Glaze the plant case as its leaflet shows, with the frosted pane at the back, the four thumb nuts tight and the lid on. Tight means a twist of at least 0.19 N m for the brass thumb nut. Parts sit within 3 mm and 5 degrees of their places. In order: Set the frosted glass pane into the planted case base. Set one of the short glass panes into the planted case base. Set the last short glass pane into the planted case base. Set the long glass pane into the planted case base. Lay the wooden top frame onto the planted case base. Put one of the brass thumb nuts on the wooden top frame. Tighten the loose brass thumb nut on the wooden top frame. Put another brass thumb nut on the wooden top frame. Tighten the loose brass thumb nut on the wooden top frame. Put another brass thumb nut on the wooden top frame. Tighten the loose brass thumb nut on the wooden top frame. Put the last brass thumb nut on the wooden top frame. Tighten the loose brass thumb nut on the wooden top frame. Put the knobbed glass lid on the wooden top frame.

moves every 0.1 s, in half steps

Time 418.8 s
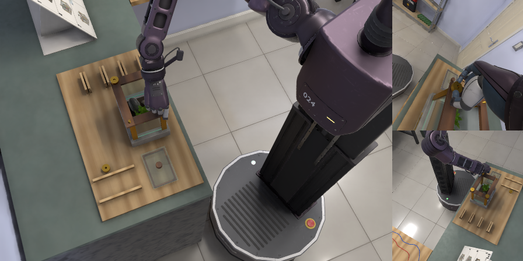C565 R484760386500600500517500401010t512523591i515554592m506537552r491536547l482535543e504670446

Rt502504499i501497499
Rt500498500i500501500
Rt500496501i500504500
Rt500494500i499508499m500500501r500500501l500500501
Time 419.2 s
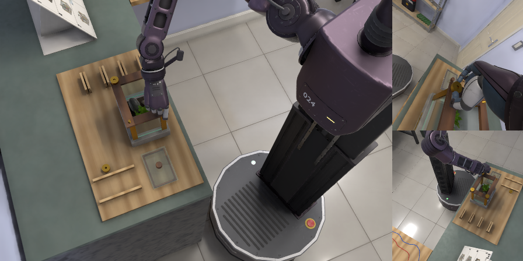C565 R484760385500600500516500401014t511520592i515556592m506537552r491536547l482535543e504670446

Rt501493499i499508499m500499505r500498503l500498502
Rt502497499i499504500r500497503l501497503
Rt502500499i500501500m500500505r500500504l500499503
R501496498m500500505r500500503l500500503
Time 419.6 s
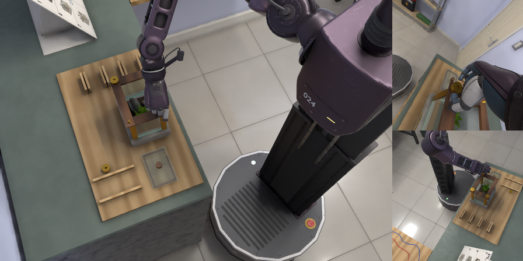C565 R484760385500600500515500401021t513516591i514562592m506537558r491534551l482533546e504670446

R501482498m500500505r500500502l500500503
R501470498r500500502l500500501
R501470498r500500502l501500501
R501476498l501500501
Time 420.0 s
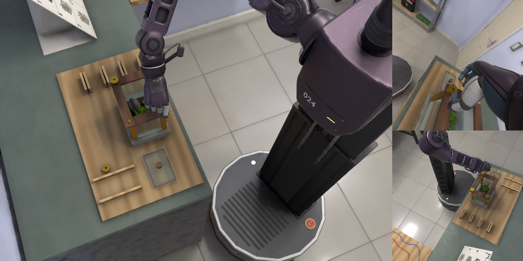C565 R485756385500600500515500401020t513517591i514562592m506537562r492534553l482533548e505667448

Rr500500502
R501494498l500500501
R501498496
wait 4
Rt501498505i499504506
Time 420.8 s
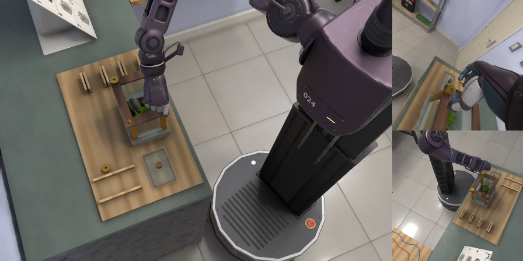C565 R484754385500600500515500401020t513517590i514562592m505537562r492534555l482533550e506666449

Rt501490511i498513512
Rt501480513i499522512
Rt500477508i500521506
Rt499483502
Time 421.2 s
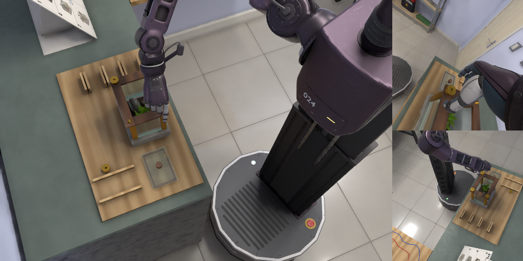C565 R484754385500600500515500401050t514498604i512585605m505537562r492534555l482533550e506666449

Rt498491499
Ri500502499
hold
R498492494501504502500t500507501i500492501
R485474486501514502500t500511501i500488500
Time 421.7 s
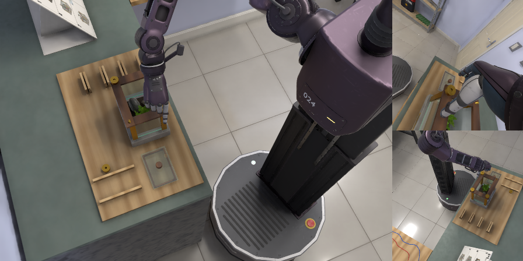C565 R484754385500600500514500401056t513491604i513583606m505537562r492534555l482533550e506666449

R470460476501526504500t500515501i500490500
R451466462504532505500t500512500
R439482451504536505500t500512500i500492499
R432496447504538505500t500502500i500498500
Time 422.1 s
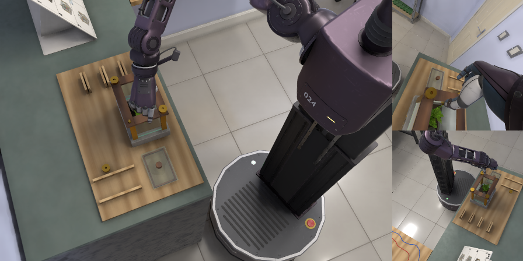C565 R475748379497600502493502400034t513507605i513572606m505537562r492534555l482533550e505667447

R432502447502536506500t501514499i501485499m500500499r500500499l500500499
R432508447502536506500t500503500i500495500m499500500r500499500l500499500
R432512447504538505500t500503500
R432512447504538505500t499499500m500500501r500500501
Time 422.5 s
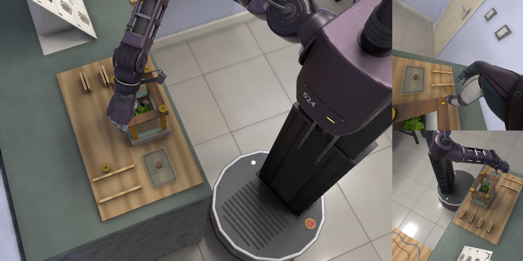C565 R460749368495600505468503405023t513514605i513563605m505537562r492533555l482533550e498674440

R433514449504538505500
R433516449504536505500
R438524452504536507500
R444540458504538507500e475540439
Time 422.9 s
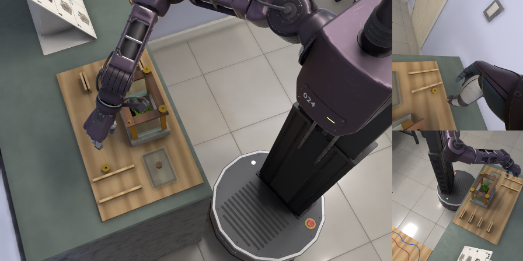C565 R446752358493599509444503417023t512514604i513564605m505537563r492534556l482532550e491682428

R459558468504538507500
R475572480504538507500
R493582490504536505500
R501588498504536505500
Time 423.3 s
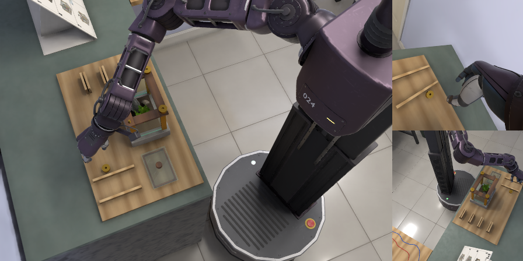C565 R439766353493599513424503435023t512514604i513564605m505537563r492534556l482532550e489693417

R504588501504536507500
R504588501504538507500
R504584499504536505500
R504570501503528503500
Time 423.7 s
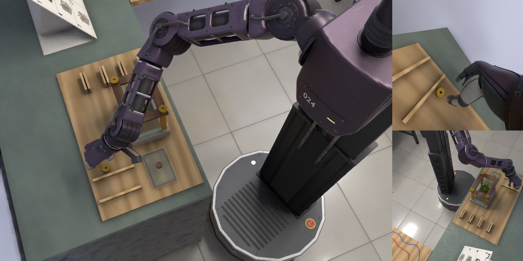C565 R439784353493598516410501456023t512514604i513564605m505537563r492534556l482532550e493706407

R504552501503520503500
R505528503503512503500
R504508501
hold
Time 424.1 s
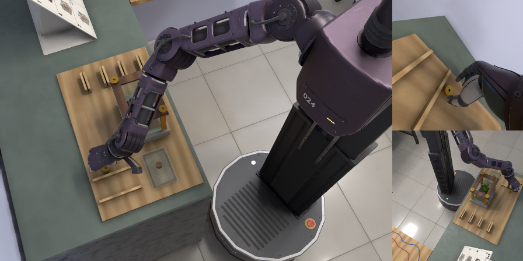C565 R440791354493598518406500465023t512514604i513564605m505537563r492534556l482532550e495711402

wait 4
R502498501
hold
hold
hold
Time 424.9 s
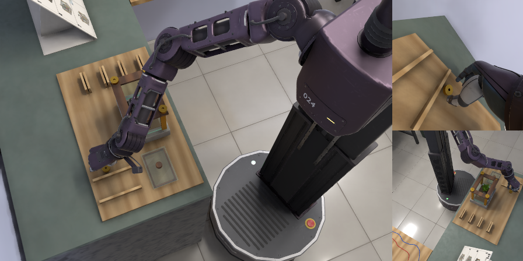C565 R440791354493598519406500465023t512514604i513564605m505537563r492534556l482532550e495711403

R500510500
R500522500
R500526500
R502520499
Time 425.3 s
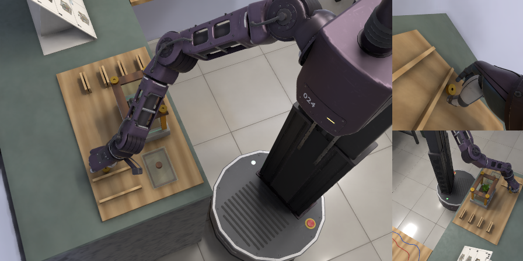C565 R439794354493598518406500465023t512514604i513564605m505537563r492534556l482532550e496712400

R502512501
R502504499500498500500
R502498499
hold
